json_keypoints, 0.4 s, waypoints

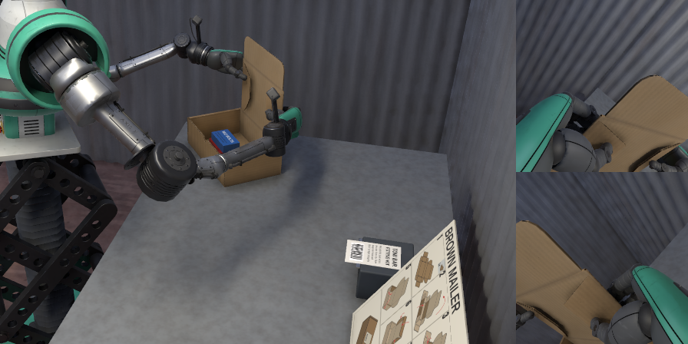R 577 -100 948, -3 97 -25, 100 3 0, 7, tips 15 37 122, 17 59 124, 5 59 126, -13 59 120, -27 59 109. L 574 61 979, 5 -96 -26, -100 -5 0, 7, tips 15 -40 121, 21 -60 124, 4 -64 124, -13 -63 121, -27 -65 109. Base. Camera -170 -1472 1727, 39 75 -53, 90 -44 4
{"right": {"points": [580.7, -215.8, 978.5, 563.2, -100.3, 947.8, 590.6, -99.4, 947.9], "thumb": [14.6, 36.7, 122.4], "index": [17.1, 58.8, 123.6], "middle": [5.4, 59.3, 126.0], "ring": [-12.8, 59.4, 120.4], "little": [-27.5, 59.3, 108.7]}, "left": {"points": [567.7, 176.9, 1010.8, 560.5, 60.6, 979.2, 587.0, 62.0, 979.2], "thumb": [15.4, -40.2, 121.3], "index": [20.8, -59.6, 123.8], "middle": [4.0, -63.8, 124.1], "ring": [-12.5, -63.2, 121.5], "little": [-27.3, -65.0, 109.0]}, "base": [0.0, 0.0, 0.000]}

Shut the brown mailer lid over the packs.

{"right": {"points": [568.4, -229.3, 978.6, 540.1, -113.4, 947.8, 596.2, -113.3, 947.9], "thumb": [14.6, 17.6, 124.2], "index": [18.5, 74.1, 125.2], "middle": [4.5, 71.8, 125.8], "ring": [-12.8, 71.7, 121.3], "little": [-27.5, 73.9, 108.9]}, "left": {"points": [569.0, 172.5, 1010.8, 563.8, 56.4, 979.2, 583.8, 57.2, 979.2], "thumb": [18.5, -59.1, 112.7], "index": [20.0, -47.9, 119.0], "middle": [4.0, -57.5, 122.0], "ring": [-12.6, -58.0, 120.6], "little": [-27.3, -63.6, 109.0]}, "base": [-0.2, -0.1, -0.001]}
